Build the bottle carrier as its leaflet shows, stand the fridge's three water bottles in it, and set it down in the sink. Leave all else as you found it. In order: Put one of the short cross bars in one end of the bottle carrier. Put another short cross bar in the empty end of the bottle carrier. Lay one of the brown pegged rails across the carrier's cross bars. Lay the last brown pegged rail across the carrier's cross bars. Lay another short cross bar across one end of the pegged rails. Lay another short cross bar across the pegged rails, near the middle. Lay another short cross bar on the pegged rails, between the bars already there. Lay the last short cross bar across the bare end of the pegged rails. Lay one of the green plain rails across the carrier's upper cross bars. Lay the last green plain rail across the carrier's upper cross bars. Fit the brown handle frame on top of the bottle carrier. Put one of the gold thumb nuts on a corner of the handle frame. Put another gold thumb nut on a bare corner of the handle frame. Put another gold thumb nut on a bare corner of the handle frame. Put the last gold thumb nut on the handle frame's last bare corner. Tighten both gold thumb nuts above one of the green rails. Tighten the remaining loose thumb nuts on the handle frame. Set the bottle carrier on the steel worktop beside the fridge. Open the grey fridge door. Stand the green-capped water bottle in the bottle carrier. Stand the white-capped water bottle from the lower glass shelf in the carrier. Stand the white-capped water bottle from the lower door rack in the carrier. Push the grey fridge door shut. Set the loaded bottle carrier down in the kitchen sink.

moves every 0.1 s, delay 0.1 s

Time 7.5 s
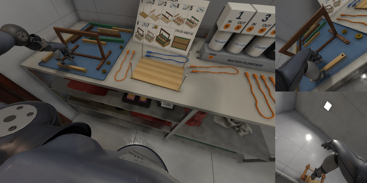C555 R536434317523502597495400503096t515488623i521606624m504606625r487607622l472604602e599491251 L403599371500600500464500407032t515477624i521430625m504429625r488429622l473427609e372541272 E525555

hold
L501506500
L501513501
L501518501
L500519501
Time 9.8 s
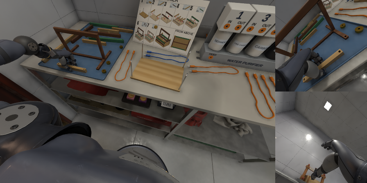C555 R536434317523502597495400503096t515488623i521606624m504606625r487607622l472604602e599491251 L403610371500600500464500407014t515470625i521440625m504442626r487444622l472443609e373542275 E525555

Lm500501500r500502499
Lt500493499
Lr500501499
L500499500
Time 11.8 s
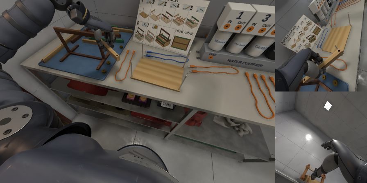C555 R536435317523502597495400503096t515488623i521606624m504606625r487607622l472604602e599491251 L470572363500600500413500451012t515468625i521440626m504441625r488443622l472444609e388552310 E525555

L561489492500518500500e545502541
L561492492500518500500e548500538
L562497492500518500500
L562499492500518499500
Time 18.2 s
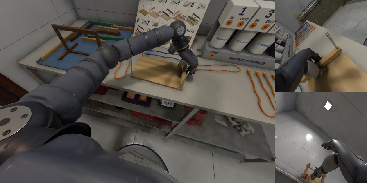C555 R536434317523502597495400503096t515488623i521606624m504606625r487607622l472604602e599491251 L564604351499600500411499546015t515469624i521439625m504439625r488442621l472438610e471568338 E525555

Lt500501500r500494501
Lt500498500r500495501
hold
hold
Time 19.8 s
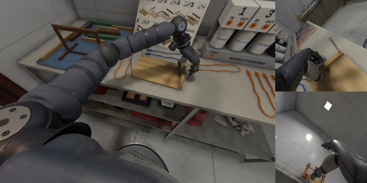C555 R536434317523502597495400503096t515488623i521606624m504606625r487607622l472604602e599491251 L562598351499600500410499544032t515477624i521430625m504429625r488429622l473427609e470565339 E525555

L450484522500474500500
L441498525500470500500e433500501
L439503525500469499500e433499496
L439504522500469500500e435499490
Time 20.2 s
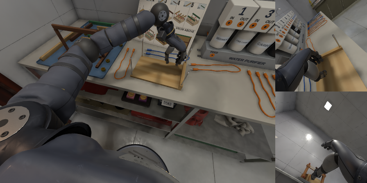C555 R536434317522502597495400503096t515488623i521606624m504606625r487607622l472604602e599491251 L543590360499600500401498511032t515477624i521430625m504429625r488429622l473427609e448563341 E525555

L438504518499469500500e439500485
L437503513499470500500e440497480
L436503508500471500500
L435503503500472500500
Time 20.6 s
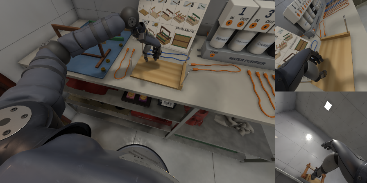C555 R536434317522502597495400503096t515488623i521606624m504606625r487607622l472604602e599491251 L517592368499600500406499466032t515477624i521430625m504429625r488429622l473427609e421562335 E525555

L435503499500473500500
L435503496499474500500
L436502494499475500500
L436502493500475501500
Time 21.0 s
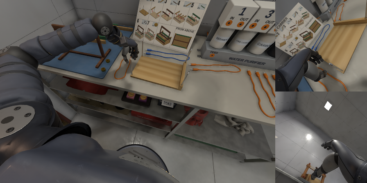C555 R536434317522502597495400503096t515488623i521606624m504606625r487607622l472604602e599491251 L489593368500600500427500432032t515477624i521430625m504429625r488429622l473427609e398559320 E525555

L435503494500474501500
L435502497499473500500
L435501501499471500500
L436501504500469501500
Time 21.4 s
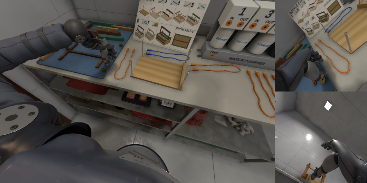C555 R536434317522502597495400503096t515488623i521606624m504606625r487607622l472604602e599491251 L461594365500600499458500409032t515477624i521430625m504429625r488429622l473427609e382552301 E525555

L437501507500468501500e486488470
L437500509500467501500e491493477
L437500512500468500500
L437500516500469500500
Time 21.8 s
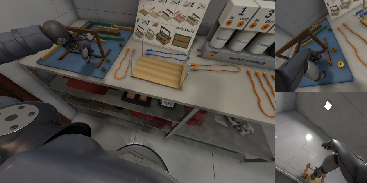C555 R536434317523502597495400503096t515488623i521606624m504606625r487607622l472604602e599491251 L434594368500600500504500400032t515477624i521430625m504429625r488429622l473427609e376546288 E525555

L438500520500470501500
L441500525500472501500
L443501529500474501500
L444500533500476501500
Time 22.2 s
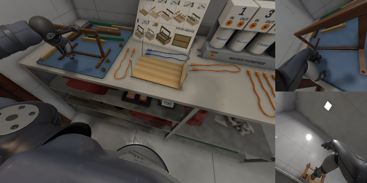C555 R536434317522502597495400503096t515488623i521606624m504606625r487607622l472604602e599491251 L408594376501600500546499411032t515477624i521430625m504429625r488429622l473427609e375545286 E525555

L446500536500477501500
L447500538500478501500
L447500538500478500500
L450500536500479500500
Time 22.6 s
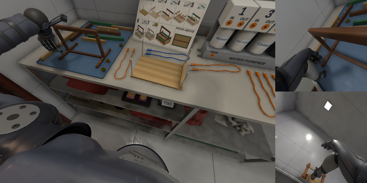C555 R536434317522502597495400503096t515488623i521606624m504606625r487607622l472604602e599491251 L384594390500600500574499432032t515477624i521430625m504429625r488429622l473427609e379549296 E525555

L455500533501481501500
L461500530501483502500e531507541
L470500523500487501500
L480499516500492501500
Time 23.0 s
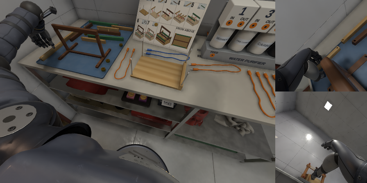C555 R536434317523502597495400503096t515488623i521606624m504606625r487607622l472604602e599491251 L364595404501600500590499457032t515477624i521430625m504429625r488429622l473427609e390555312 E525555

L491500508
L499500503501499501500
L501499501
R500500499
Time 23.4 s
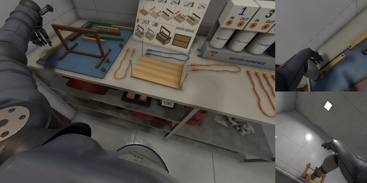C555 R536434317523502597495400503096t515488623i521606624m504606625r487607622l472604602e599491251 L358594408501600500593499464032t515477624i521430625m504429625r488429622l473427609e397554320 E525555

hold
hold
hold
L501501500
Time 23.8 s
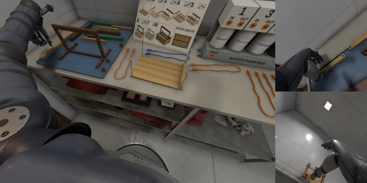C555 R536434317523502597495400503096t515488623i521606624m504606625r487607622l472604602e599491251 L358594408500600500593500464032t515477624i521430625m504429625r488429622l473427609e397554320 E525555

L500506500
L499512500
L498517500
L499519500499500500500
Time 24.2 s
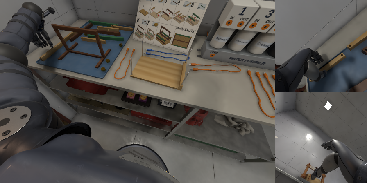C555 R536434317523502597495400503096t515488623i521606624m504606625r487607622l472604602e599491251 L358598408500600500593500464032t515477624i521430625m504429625r488429622l473427609e397555319 E525555

L500517500
L500514500
L500508500
hold
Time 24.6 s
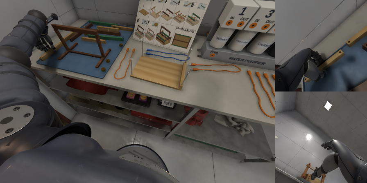C555 R536434317523502597495400503096t515488623i521606624m504606625r487607622l472604602e599491251 L357605408500600499593500464032t515477624i521430625m504429625r488429622l473427609e397558320 E525555

hold
Lt500497500i500503500m500503500r500505500l500504500
Lt500496500i500504500m500504500l500505500
Li500504500m500501500r500505500l500505500
Lt500497500i500499500m500499500r500505500l500505500
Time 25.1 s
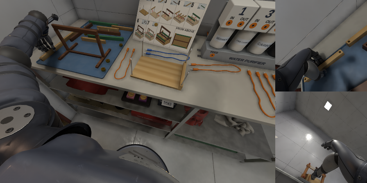C555 R536434317523502597495400503096t515488623i521606624m504606625r487607622l472604602e599491251 L358605408500600499593500464028t515474624i521432625m504431625r488433622l473431609e397558320 E525555

Lt500497500r500505500l500505500
Lr500506500l500504500
Lt500497500r500506500l500504500
Lr500506500l500504500
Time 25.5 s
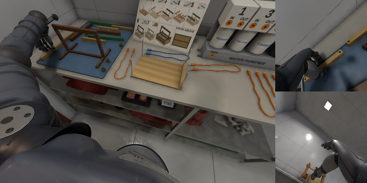C555 R536434317523502597495400503096t515488623i521606624m504606625r487607622l472604602e599491251 L358605408500600499593500464026t515471624i521431625m504430625r488440622l473437609e397558320 E525555

Lt500497500r500506500l500504500
Lr500503500l500504500
Li500501500m500501500r500491499l500493500
Lt500496499i500502500
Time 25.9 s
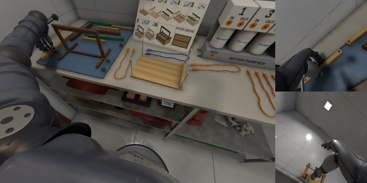C555 R536434317523502597495400503096t515488623i521606624m504606625r487607622l472604602e599491251 L358605408500600499593500464024t516469624i521431625m504430625r487444622l473441609e397558320 E525555

Lt500496499i500503500m500502500r500494500l500494500
Lr500499500
hold
hold
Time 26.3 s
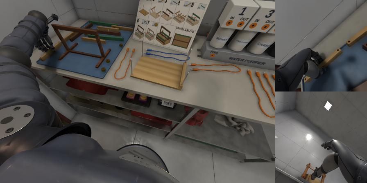C555 R536434317523502597495400503096t515488623i521606624m504606625r487607622l472604602e599491251 L357605408500600499593500464019t516466623i521432625m504431625r487436622l473434609e397558320 E525555

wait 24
L500490498
L501482494
L504479481t500499500i500502500m500502500l500501500
L508483466500501500500
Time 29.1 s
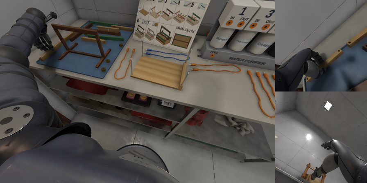C555 R536434317523502597495400503096t515488623i521606624m504606625r487607622l472604602e599491250 L358601407500600499593500464018t516465623i521433625m504431625r488436621l473434609e396557318 E525555

L510486454t499500501i500505500m500505500r500505500l500504500
L515490445500501500500t499500501i500505500m500505500l500504500
L526494446t499499501i500505500m500505500r500505500l500504500
L541497457t500497500i500505500m500505500r500505500l500504500
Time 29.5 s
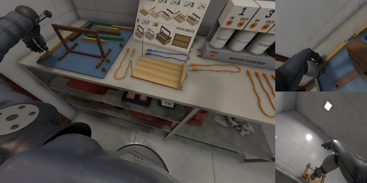C555 R536434317523502597495400503096t515488623i521606624m504606625r487607622l472604602e599491251 L362595390499600500593501463013t515465624i521438625m504436625r487440622l473437609e381551299 E525555

L553499478t500496500i500505500m500505500r500505500l500504500
L559503502499499499500t500496500i500505500m500505500r500505500l500504500
L561505519499498499500t500496500i500505500m500505500r500504500l500504500
L562505526499498499500t500496500i500506500m500505500r500503500l500504500
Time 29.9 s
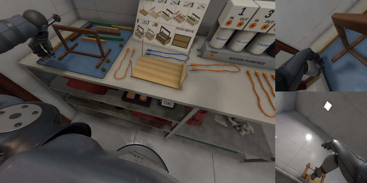C555 R536434317523502597495400503096t515488623i521606624m504606625r487607622l472604602e599491251 L382594380499600500593501463003t515461624i521444626m504442625r487446622l473442609e378548294 E525555

L561504524m500506500l500504500
L561504520t500497499i500503499m500501499e530515539
L553503514t501493498i500505498m500502499
L538501509500501500500t501494498i500504498
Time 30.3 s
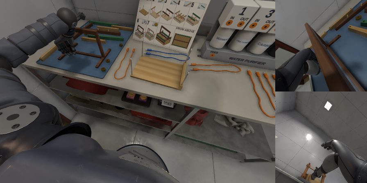C555 R536434317523502597495400503096t515488623i521606624m504606625r487607622l472604602e599491251 L408597389500600499594500465000t515459625i521448626m504448625r487449622l473447609e390557312 E525555

L522501504m500501500
L509501501
Li499504499
hold
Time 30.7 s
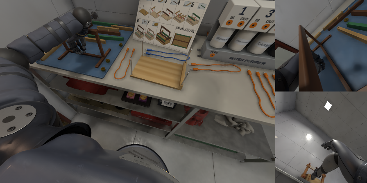C555 R536434317523502597495400503096t515488623i521606624m504606625r487607622l472604602e599491251 L419597392500600499593500464000t515457624i522448626m504448625r487449622l473447609e396559318 E525555

L500500500
R500499500 L500499500
R500495500e500495500 L500495500e500495500
R500490499e501489500 L500489500e500489499
R500484499e501484500 L500484500t500496499i500503499e500484499
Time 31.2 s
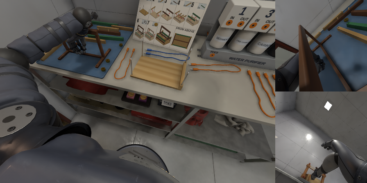C555 R536434317523502597495400503096t515488623i521606624m504606625r487607622l472604602e599491250 L419597392500600499593500464000t515457624i521448626m504448625r487449622l473447609e396559318 E525555

R501480499e500481500 L500480499e500481500
R500475500e499478500 L500475500e500479500
R500473500e498476500 L500472500e500477500
R500475499e499477500 L500475500e500477500
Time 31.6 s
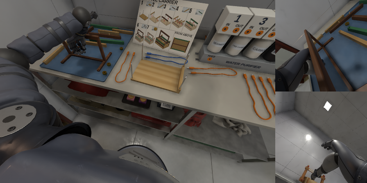C555 R536433317523502597495400503096t515488623i521606624m504606625r487607622l472604602e599491251 L419596392500600499593500464000t514457624i521448626m504448625r487449622l473447609e396559318 E525555

R500478499e500479500 L500479500e500478500
R500480500e500479500 L500480500e500479500
R500479500e500479500 L500478500e500479500
R500480500e500479500 L500479500e500479500
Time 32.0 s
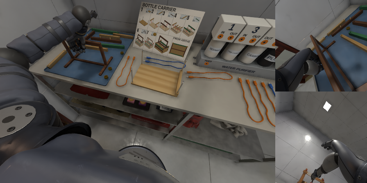C555 R536432317523502597495400503096t515488623i521606624m504606625r487607622l472604602e598490251 L419595392500600499593500464000t514457624i522448626m504448625r487449622l473447609e396558318 E525555

R500479499e500479500 L500479500e500479500
R500478499e500479500 L500479500e500479500
R500479500e500479500 L501480500e500479500
R500480500e501479500 L501480500e500479500
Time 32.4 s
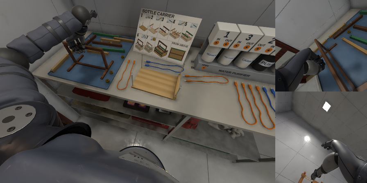C555 R536432317523502597495400503096t515488623i521606624m504606625r487607622l472604602e598490251 L419595392500600499593500464000t514457624i522448626m504448625r487449622l473447609e396558318 E525555

R500479500e501479500 L500478500e500479500
R501479500e500479500 L500478499e499479499
R500479499e500479500 L500479499e499479499
R500478499e500479500 L500478500e500479500
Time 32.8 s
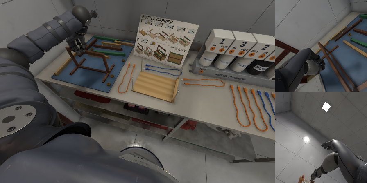C555 R536433317523502597495400503096t515488623i521606624m504606625r487607622l472604602e598490251 L419595392500600499593500464000t514457624i522448626m504448625r487449622l473447609e396559318 E525555

R500479500e500479500 L500479500e500479500
R500480500e500479500 L500480500e500479500
R500482500e501480500 L500482500e499480499
R501486499e503482500 L500487500e499482499
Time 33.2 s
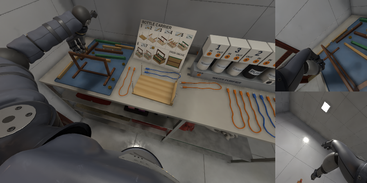C555 R536433317523502597495400503096t515488623i521606624m504606625r487607622l472604602e598490251 L419595392500600499593500464000t514457624i522448626m504448625r487449622l473447609e396558318 E525555

R501493500e502489500 L500493500e499489499
hold
L500499500
hold
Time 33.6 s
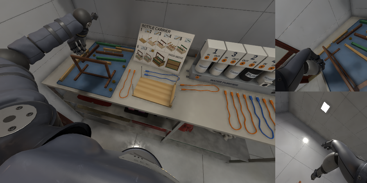C555 R536435317523502597495400503096t515488623i521606624m504606625r487607622l472604602e599491251 L419598392500600499593500464000t514457624i522448626m504448625r487449622l473447609e396559318 E525555

hold
hold
B500500504
B500500517
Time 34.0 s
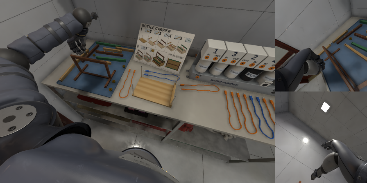C555 R536434317523502597495400503096t515488623i521606624m504606625r487607622l472604602e599491251 L419597392500600499593500464000t514457624i522448626m504448625r487449622l473447609e396559318 E525555

B500500535
R497499500 L497500499 B500500552
B500500560
R496499500 B500500561
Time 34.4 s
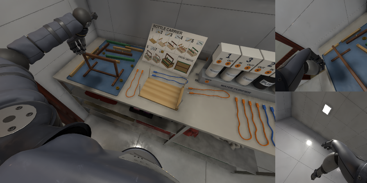C555 R536434317522502597496400503096t515488623i521606624m504606625r487607622l472604602e599491248 L419597392500600499593500464000t514457624i522448626m504448625r487449622l473447609e398559320 E525555

B500500552
B500500538
B500500518
R504500499 L503499500
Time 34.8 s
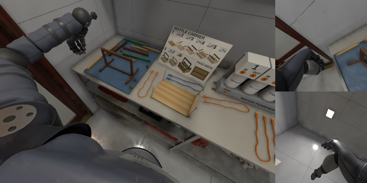C555 R536434317523502597495400503096t515488623i521606624m504606625r487607622l472604602e599491250 L419597392500600499593500464000t514457624i522448626m504448625r487449622l473447609e397559319 E525555

R503500499 L503499501
Lt501496499i499504499
L500500500
hold
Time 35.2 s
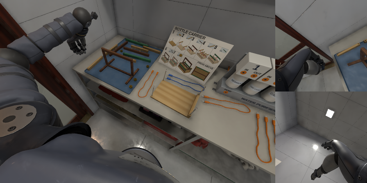C555 R536434317523502597495400503096t515488623i521606624m504606625r487607622l472604602e599491251 L419597392500600499593500464000t515457624i521447626m504448625r487449622l473447609e396559318 E525555

hold
Lt501496499
Li500503499
hold
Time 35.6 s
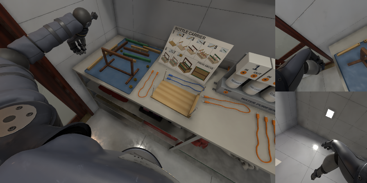C555 R536434317523502597495400503096t515488623i521606624m504606625r487607622l472604602e599491251 L419597392500600499593500464000t514457625i521448626m504448625r487449622l473447609e396559318 E525555

hold
hold
hold
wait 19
L502491499
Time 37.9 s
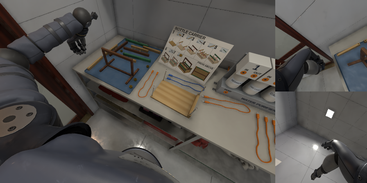C555 R536434317523502597495400503096t515488623i521606624m504606625r487607622l472604602e599491251 L419597392500600499593500464000t514457625i521448626m504448625r487449622l473447609e396559318 E525555

L507483498
L527486495500502500500
L547496491500504500500e517501515
L559505489500505500500e521496518
